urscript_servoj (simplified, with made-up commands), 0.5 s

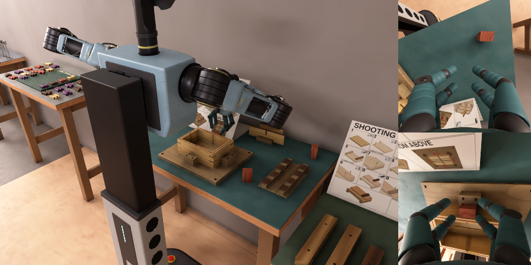R joints 57 25 -76 101 -113 85 -19, 404 -2 108, -5 20 -98, -1 -98 -20, 48, tips 19 -32 131, 19 32 131, -19 29 133, -19 -26 133. L joints 53 115 -78 135 85 -64 -87, 262 417 150, 0 0 -100, 33 94 0, 26, tips 19 21 131, 19 -21 131, -19 -21 131, -19 21 131. Torso joints 821. Base. Camera -585 -770 781, 65 58 -49, 65 -76 -4
right: servoj([0.9927, 0.4331, -1.3203, 1.7640, -1.9722, 1.4781, -0.3234])
right: rq_move(146)
right: set_thumb([0.019, -0.032, 0.131])
right: set_index([0.019, 0.032, 0.131])
right: set_middle([-0.019, 0.029, 0.133])
right: set_ring([-0.019, -0.026, 0.133])
left: servoj([0.9216, 2.0086, -1.3688, 2.3578, 1.4755, -1.1100, -1.5106])
left: rq_move(195)
left: set_thumb([0.019, 0.021, 0.131])
left: set_index([0.019, -0.021, 0.131])
left: set_middle([-0.019, -0.021, 0.131])
left: set_ring([-0.019, 0.021, 0.131])
set_torso([0.821])
set_base([0.000, 0.000, 0.0000])

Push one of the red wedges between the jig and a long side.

right: servoj([1.0728, 0.2124, -1.4275, 1.6083, -2.0548, 1.6099, -0.2245])
right: rq_move(155)
right: set_thumb([0.019, -0.030, 0.131])
right: set_index([0.019, 0.030, 0.131])
right: set_middle([-0.019, 0.031, 0.131])
right: set_ring([-0.019, -0.031, 0.131])
left: servoj([0.9219, 2.0086, -1.3668, 2.3628, 1.4734, -1.1125, -1.5048])
left: set_thumb([0.019, 0.022, 0.131])
set_base([0.000, 0.000, 0.0001])
